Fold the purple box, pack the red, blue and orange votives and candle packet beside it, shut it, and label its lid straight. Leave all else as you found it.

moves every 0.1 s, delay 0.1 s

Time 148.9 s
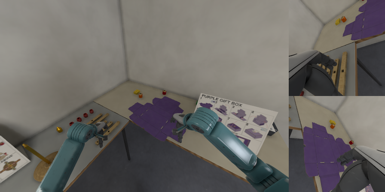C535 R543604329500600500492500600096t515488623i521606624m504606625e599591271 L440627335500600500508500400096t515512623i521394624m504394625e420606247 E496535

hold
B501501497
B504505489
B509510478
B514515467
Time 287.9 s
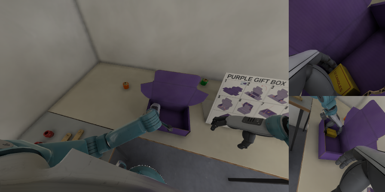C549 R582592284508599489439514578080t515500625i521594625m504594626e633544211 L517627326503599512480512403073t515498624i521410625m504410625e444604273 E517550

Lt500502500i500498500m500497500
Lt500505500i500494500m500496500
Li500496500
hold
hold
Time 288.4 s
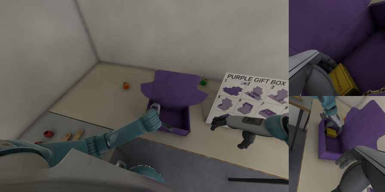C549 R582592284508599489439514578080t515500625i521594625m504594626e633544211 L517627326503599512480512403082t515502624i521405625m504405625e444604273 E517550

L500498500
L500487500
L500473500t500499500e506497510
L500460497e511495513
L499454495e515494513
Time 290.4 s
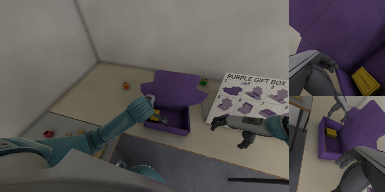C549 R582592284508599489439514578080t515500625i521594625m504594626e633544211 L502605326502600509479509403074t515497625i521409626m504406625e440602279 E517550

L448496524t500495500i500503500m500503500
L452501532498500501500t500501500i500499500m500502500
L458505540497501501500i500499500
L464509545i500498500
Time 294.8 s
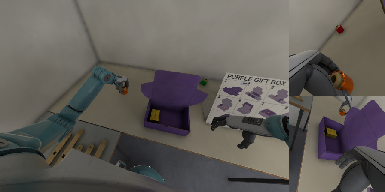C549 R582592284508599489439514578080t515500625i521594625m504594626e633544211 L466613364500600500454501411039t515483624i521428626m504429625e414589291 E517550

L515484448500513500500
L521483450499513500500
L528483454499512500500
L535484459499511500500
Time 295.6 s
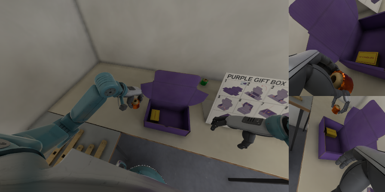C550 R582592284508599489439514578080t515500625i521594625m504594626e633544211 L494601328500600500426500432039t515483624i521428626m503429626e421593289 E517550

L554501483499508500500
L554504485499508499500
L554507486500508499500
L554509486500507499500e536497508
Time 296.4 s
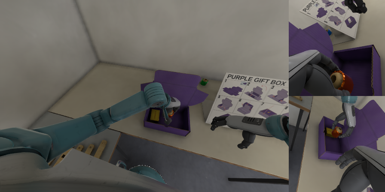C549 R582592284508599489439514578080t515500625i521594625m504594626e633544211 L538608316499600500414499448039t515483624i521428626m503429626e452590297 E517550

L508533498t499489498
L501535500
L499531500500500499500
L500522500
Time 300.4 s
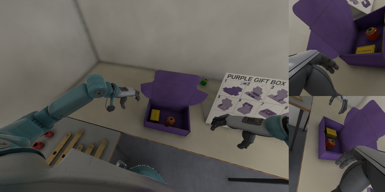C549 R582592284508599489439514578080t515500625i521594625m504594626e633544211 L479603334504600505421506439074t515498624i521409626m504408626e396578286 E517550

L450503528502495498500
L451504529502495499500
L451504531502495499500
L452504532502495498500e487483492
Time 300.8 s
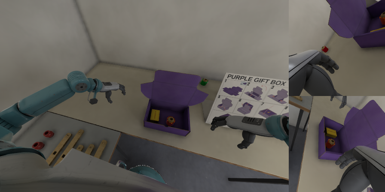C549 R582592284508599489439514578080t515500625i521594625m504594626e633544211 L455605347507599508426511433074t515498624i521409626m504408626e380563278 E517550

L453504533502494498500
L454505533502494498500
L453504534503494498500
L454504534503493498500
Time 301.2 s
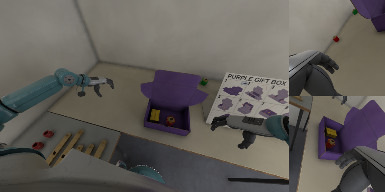C550 R582592284508599489439514578080t515500625i521594625m504594626e633544211 L436606361510599511432515428074t515498624i521409626m504408626e378560277 E517550

L454503535503493498500
L454503534502493498500
L454502534503493498500
L454502534503493498500
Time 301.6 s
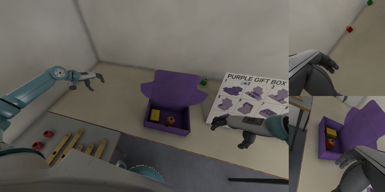C550 R582592284508599489439514578080t515500625i521594625m504594626e633544211 L416607375512598516441520422074t515498624i521409626m504408626e382563281 E517550

L457502532503493498500
L473501520
L490500507
L498500500
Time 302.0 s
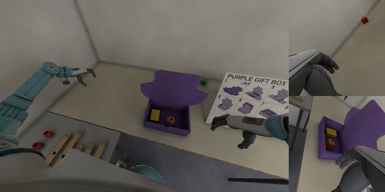C550 R582592284508599489439514578080t515500625i521594625m504594626e633544211 L402608386514597520447525419074t515498624i521409626m504408626e386565287 E517550

hold
hold
B500500497
B503500488
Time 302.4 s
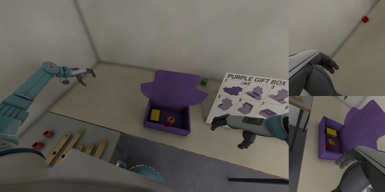C550 R582592284508599489439514578080t515500625i521594625m504594626e633544211 L402608386513597520447524419074t515498624i521409626m504408626e387565287 E517550

B506501475
B510501461
B513501450
B515502441
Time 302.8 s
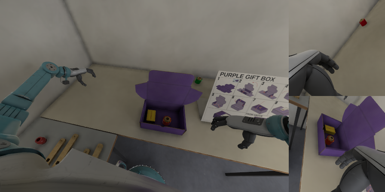C549 R582592284508599489439514578080t515500625i521594625m504594626e633544209 L402608386513597520447524419074t515498624i521409626m504408626e388565290 E517550

B517502434
B518502429
B519501427
B519501427
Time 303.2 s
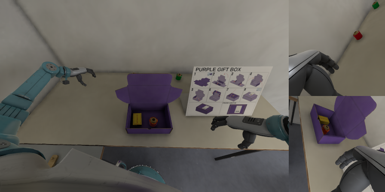C550 R582592284508599489439514578080t515500625i521594625m504594626e633544208 L402608386513597520447524419074t515498624i521409626m504408626e389565291 E517550

B518501429
B516502435
B514502443
B512501452
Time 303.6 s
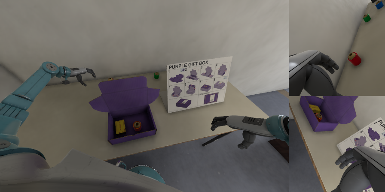C550 R582592284508599489439514578080t515500625i521594625m504594626e633544209 L402608386513597520447524419074t515498624i521409626m504408626e388565290 E517550

B509501463
B506501476
B503500489
hold
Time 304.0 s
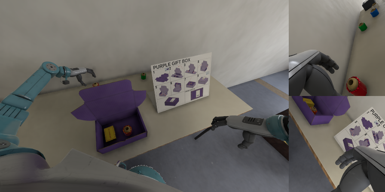C550 R582592284508599489439514578080t515500625i521594625m504594626e633544211 L402608386513597520447524419074t515498624i521409626m504408626e386565287 E517550

hold
hold
hold
hold
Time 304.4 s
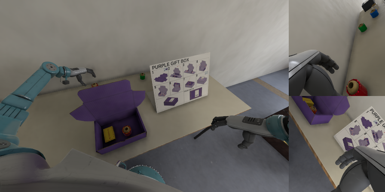C549 R582592284508599489439514578080t515500625i521594625m504594626e633544211 L402608386513597520447524419074t515498624i521409626m504408626e386565287 E517550

L502512502t500497500m500502500
L504524504t500494500i500504500m500505500
L505529505
L504527504t500495500m500505500
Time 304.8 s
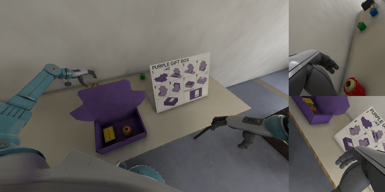C550 R582592284508599489439514578080t515500625i521594625m504594626e633544211 L403614387513597520447524419068t515494624i521411626m504411626e390569289 E517550

L503527503t500495500i500504500m500505500
L502526503t500495500m500505500
L501517502t500495500i500504500m500505500
Lt500496500i500504500m500505500
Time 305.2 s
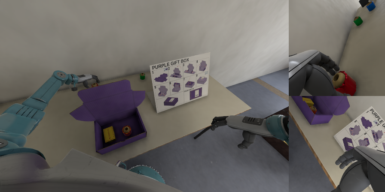C550 R582592284508599489439514578080t515500625i521594625m504594626e633544211 L404625388513597520447524419058t515489624i521415626m504417626e395573292 E517550

Lt500496500i500504500m500505500
Lt500496500i500505500m500506500
Lt500496500i500505500m500506500
Lt500496500i500505500m500506500
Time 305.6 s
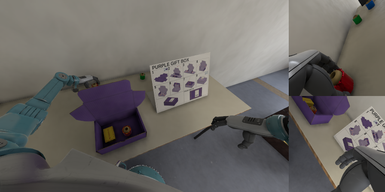C549 R582592284508599489439514578080t515500625i521594625m504594626e633544211 L404626388513597520447524419047t515484624i521420626m504424626e395573292 E517550

Lt500496500i500505500m500506500
Lt500501500i500506500m500501500
Lt500499500i500502500m500501500
Lt500494499i500503499m501502499
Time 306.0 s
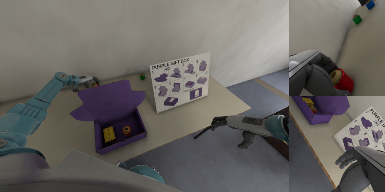C549 R582592284508599489439514578080t515500625i521594625m504594626e633544211 L404625388513597520447524419043t515484624i521425626m504427626e395573292 E517550

Lt500489499i500504499m501504499
L500494500t500488499i500506499
L500482500i500507499m500505499
L496473496t501489498i499508499m500505499
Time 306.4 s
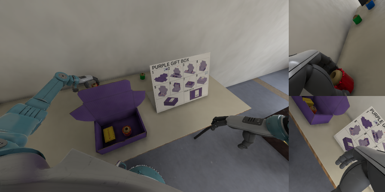C550 R582592284508599489439514578080t515500625i521594625m504594626e633544211 L404624388513597520447524419040t515482625i521425625m504428626e393572291 E517550

L491471489
L484472481
L479473475
L483480478
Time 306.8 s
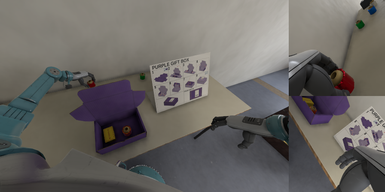C550 R582592284508599489439514578080t515500625i521594625m504594626e633544211 L399612382513597520447524419040t515482624i521426625m504429626e384566283 E517550

L492490489
hold
hold
L500500500
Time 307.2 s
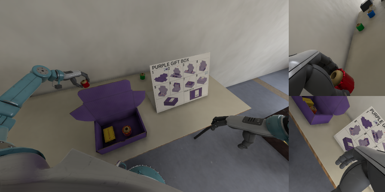C550 R582592284508599489439514578080t515500625i521594625m504594626e633544211 L396608378513597520447524419040t515482624i521426625m504429626e381564280 E517550

B499500501
B493497510
B483491526
B472484542
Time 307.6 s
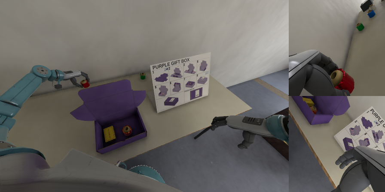C550 R582592284508599489439514578080t515500625i521594625m504594626e633544211 L396608378513597520447524419040t515482624i521426625m504429626e381564276 E517550

B463479555
B458477562
B457476564
B460478560
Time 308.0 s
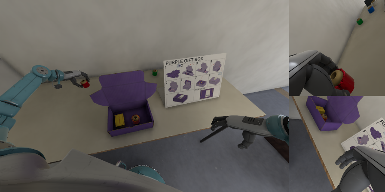C549 R582592284508599489439514578080t515500625i521594625m504594626e633544212 L396608378513597520447524419040t515482624i521426625m504429626e381564274 E517550

B467482550
B477487536
B488493519
hold
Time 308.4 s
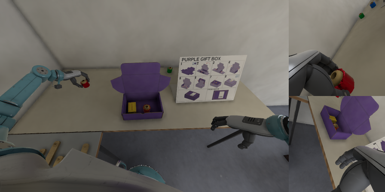C549 R582592284508599489439514578080t515500625i521594625m504594626e633544212 L396608378513597521447525419040t515482624i521426625m504429626e381564280 E517550

hold
hold
hold
hold
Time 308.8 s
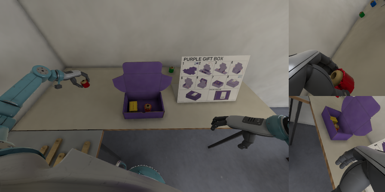C550 R582592284508599489439514578080t515500625i521594625m504594626e633544211 L396608378513597520447524419040t515482624i521426625m504429626e382564280 E517550

hold
L501501497
L508502482500499500500e495507480
L515503465500498500500e494517462
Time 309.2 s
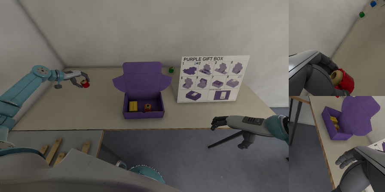C550 R582592284508599489439514578080t515500625i521594625m504594626e633544211 L396608378513597520447524419040t515482624i521426625m504429626e381564279 E517550

L522503455500497500500e494518453
L527501455500496500500e495512453
L534498458500497500500e498508459
L540496462500497500500
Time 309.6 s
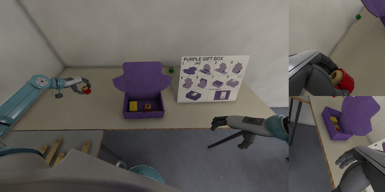C550 R582592284508599489439514578080t515500625i521594625m504594626e633544211 L406609359512597521451524416040t515482624i521426625m504429626e379571257 E517550

L545494467499497499500
L549493472499497499500
L551492478499497499500
L553491483500497500500
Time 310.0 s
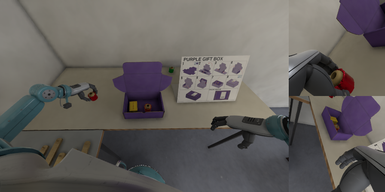C549 R582592284508599489439514578080t515500625i521594625m504594626e633544211 L425607346511597521455524414039t515482624i521426625m504429626e382576250 E517550

L554490488500496500500e518523513
L555491491500496499500e523526521
L555492494500497499500e529527527
L555493497500497499500e534526532
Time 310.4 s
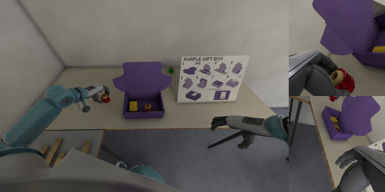C549 R582592284508599489439514578080t515500625i521594625m504594626e633544211 L448603341510597522460524412039t515482624i521426625m504429626e391586258 E517550

L555495500500496500500
L555498502500496500500
L556501505500496500500
L555505507500496499500
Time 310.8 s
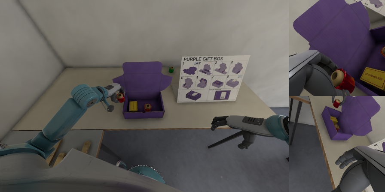C550 R582592284509599489439514578080t515500625i521594625m504594626e633544211 L471601342509597523465524409039t515482624i521426625m504429626e410596272 E517550

L553511508500496499500
L550518509500497500500
L535526507500498500500
L517532504
